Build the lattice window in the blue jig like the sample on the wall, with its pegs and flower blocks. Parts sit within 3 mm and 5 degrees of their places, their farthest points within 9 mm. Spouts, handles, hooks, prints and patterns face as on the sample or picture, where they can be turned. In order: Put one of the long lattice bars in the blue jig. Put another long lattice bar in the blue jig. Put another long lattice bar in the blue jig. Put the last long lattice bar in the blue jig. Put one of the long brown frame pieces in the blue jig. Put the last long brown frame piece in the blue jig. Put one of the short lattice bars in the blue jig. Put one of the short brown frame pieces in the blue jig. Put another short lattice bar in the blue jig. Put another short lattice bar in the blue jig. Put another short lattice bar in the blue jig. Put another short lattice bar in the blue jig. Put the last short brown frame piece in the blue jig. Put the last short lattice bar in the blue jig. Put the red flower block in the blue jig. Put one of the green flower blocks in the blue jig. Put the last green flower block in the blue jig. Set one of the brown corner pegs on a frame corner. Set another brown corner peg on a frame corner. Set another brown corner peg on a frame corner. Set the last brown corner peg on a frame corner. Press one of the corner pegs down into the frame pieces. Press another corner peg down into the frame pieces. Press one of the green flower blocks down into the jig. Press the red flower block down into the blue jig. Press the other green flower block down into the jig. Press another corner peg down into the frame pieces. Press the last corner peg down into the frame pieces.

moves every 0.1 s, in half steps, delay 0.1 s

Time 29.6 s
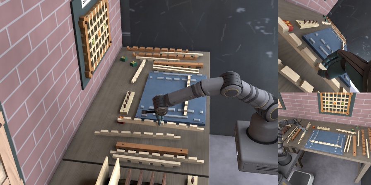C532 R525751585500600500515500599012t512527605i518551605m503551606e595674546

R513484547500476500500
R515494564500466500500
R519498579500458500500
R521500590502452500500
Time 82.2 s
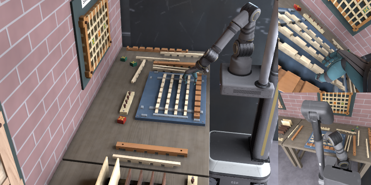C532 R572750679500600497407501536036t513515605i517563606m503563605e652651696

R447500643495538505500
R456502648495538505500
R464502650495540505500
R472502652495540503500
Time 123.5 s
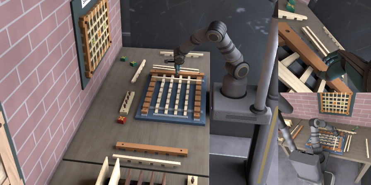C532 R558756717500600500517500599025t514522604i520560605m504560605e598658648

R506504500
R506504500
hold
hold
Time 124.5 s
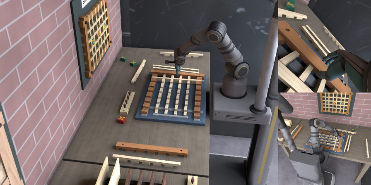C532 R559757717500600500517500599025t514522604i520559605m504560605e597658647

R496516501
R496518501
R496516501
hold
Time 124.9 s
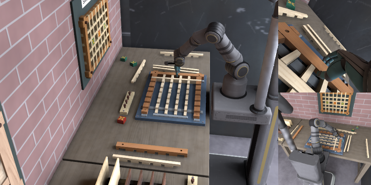C532 R559759717500600500517500599025t514522604i520559605m504560605e595659647

hold
R500512500500498500500
R502512500
hold
R502512500
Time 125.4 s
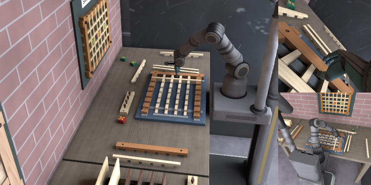C532 R558759717500600500517500599025t513522604i520559605m504560604e595660647

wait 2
R502508500t502518495i498488497m500494499
R502504500t499500500i500499500m500499500
Rt500499500i500501500m500501500
R502502500t500499500i501502500m500502500
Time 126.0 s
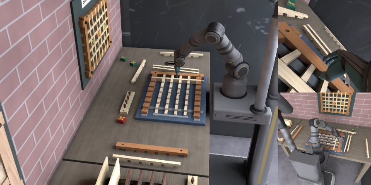C532 R559759717500600500516500599028t513520605i520560605m504561605e595660647

Rt500499500i500502500m500502500
R500500500t500498500i500503500m500503500
Rt500493499i499505500m500505500
R500498500t500494499i498505500m500503500
R500490500t499496500i498502500m499501500
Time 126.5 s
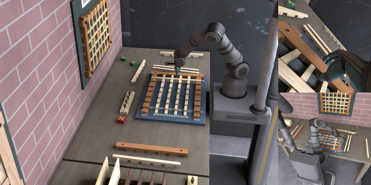C532 R559759717500600500516500599038t513515604i519565605m504566605e595659647

R500480500t499500500i499499500m499498500
R501464504
R502452515t500503500i500498500
R507456539t500505500i500495500m500496500
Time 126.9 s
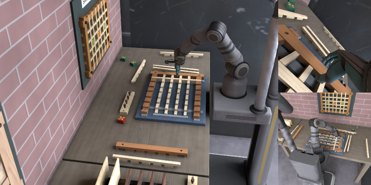C532 R559754718500600500516500599037t513514604i518565605m503564605e599657648

R512470567m500496500
R519486598t500504500i500495500m500496500
R523496621t500503500i500495500m500496500
R525500636t500503500i500496500m500496500
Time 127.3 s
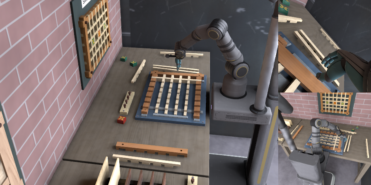C532 R561750731500600499516501599027t513519604i518559605m503559605e598657654

R526500643t500503500
R528500643i500498500m500499500
R530500644t501513497i499491498m500496499
R530502644502498500500t500501500i500499500m500500501
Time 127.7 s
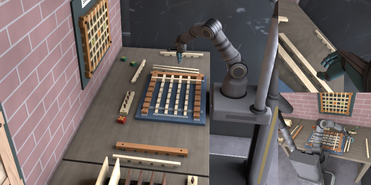C532 R564750750500600499516501599022t513522604i518556605m503557605e595661664

R529502646t501512497i499492498m500496499
R529502646t499495502i500504501m500501501
R529504646
R530516644t499493502
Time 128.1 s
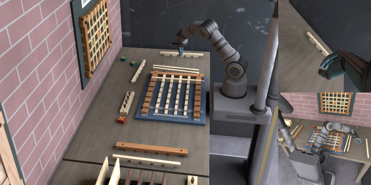C532 R568750773501600500516500599013t513528603i517552604m503555605e594667680

R528528641
R525534630
R521534613
R517524581
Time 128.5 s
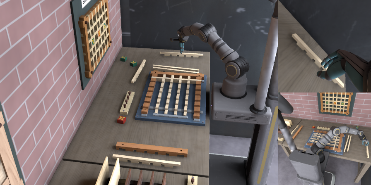C532 R572754795501600500516500599020t512523605i517555605m503556605e596680697

R510516550
R506506526
hold
hold
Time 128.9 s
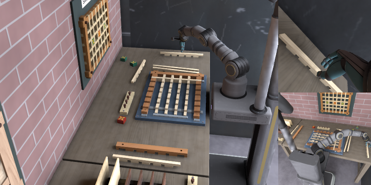C532 R574756804500600500515500599020t512523605i517555605m503556605e599691706

hold
hold
R498512500
R496524499
R496536499
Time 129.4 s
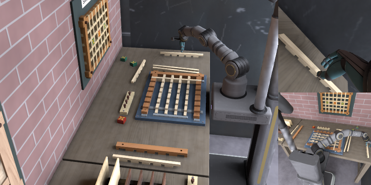C532 R574757804500600500515500599020t512523605i517555605m503556605e599691706

R496540499t500504500i500498500m500497500
R498532500t500507500i500495500m500495500
R500522500m500494500
R500514500t500506500i500495500m500494500
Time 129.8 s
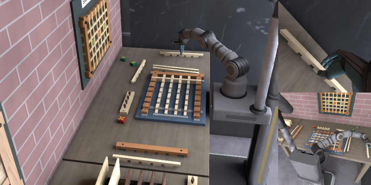C532 R573762804500600500515500599013t512527605i517553605m503553606e598694706

Rt500503499i500499499m500499499
hold
hold
Ri500499500
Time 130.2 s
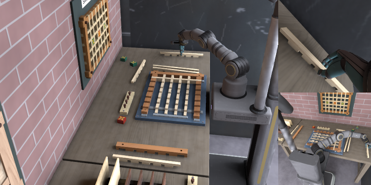C532 R573763804500600500515500599012t512528605i518552605m503552605e598695707

hold
R500500500
R500492500
R500478498
R498452491
R496428483
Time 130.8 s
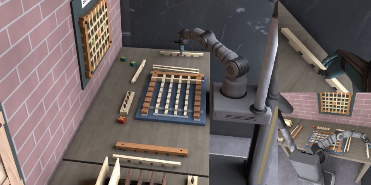C532 R573760803500600500515500599012t512527605i518552605m503552605e598693706

R491418463
R489420439
R483440413
R480464390
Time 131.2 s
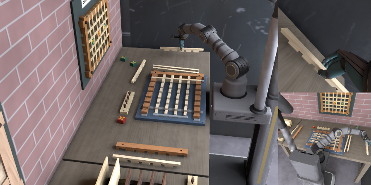C532 R572748796500600501515499599012t512528605i518552605m503552605e597680698

R475484370498500500500
R474494359e493422399
R473498355
R473502353
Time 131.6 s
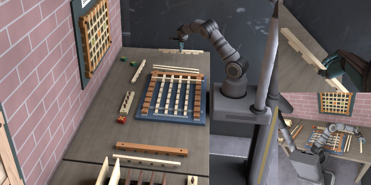C532 R568746775500600500515500599012t512528605i518552605m503552605e596667683

R474502351
R474502351
R474502351
R473502353499502498500
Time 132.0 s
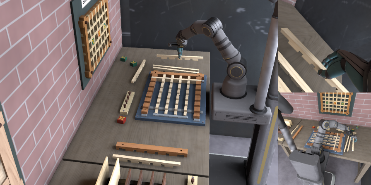C532 R564746752500600500515500599012t512528605i518552605m503552605e597659667

R473502353
R473500353
R473500353
R471500354
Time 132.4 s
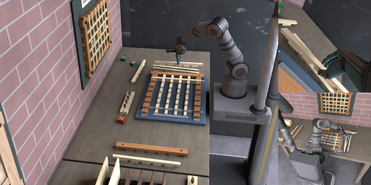C532 R560746728500600500516500599012t512528605i518552605m503552605e603655654

R471500354
R472500357
R475502364
R478504377
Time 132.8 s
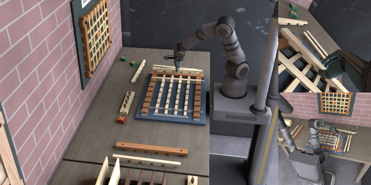C532 R556746705501600500516500599012t512528605i518552605m503552605e609652648

R482514399
R487522420
R490526448
R493522469
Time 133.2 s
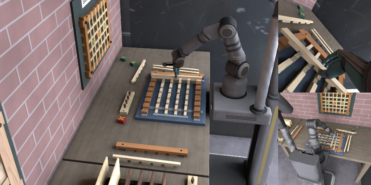C532 R554748692501600500516500599012t512528605i518552605m503552605e610652646

hold
hold
hold
hold
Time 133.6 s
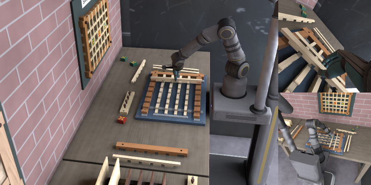C532 R554750689501600500516500599012t512528605i518552605m503552605e609653644

hold
R498502501500500502500
R496504501
R494504500501500504500
R492506500
R494506500
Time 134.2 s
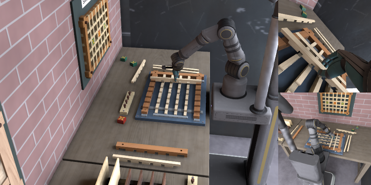C532 R553751689499600500516500599012t512528605i518552605m503552605e608653643

R496508501
R500510502
R500514502
R500514502
